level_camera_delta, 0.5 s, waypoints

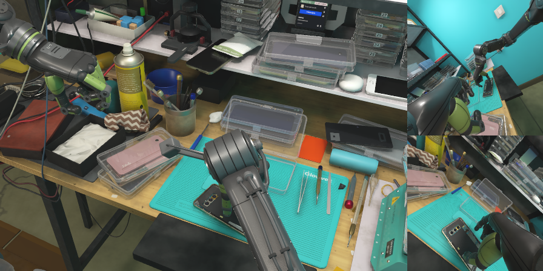R 56 592 548, -1 100 1, 31 -1 95, 35, tips 16 13 124, 16 82 124, 6 44 74, -10 40 66, -22 39 60. L -197 445 611, 32 94 -9, -92 33 23, 20, tips 17 -23 106, 17 -71 108, 6 -44 74, -10 -40 66, -21 -39 60. Camera 642, 0 63 78, 100 0 0

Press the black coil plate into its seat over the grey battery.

R587433467500500500498t498501500i500498501m500500500r500500499l501500500 L500500499500500500501t500500500i500500500m500500500l501500500
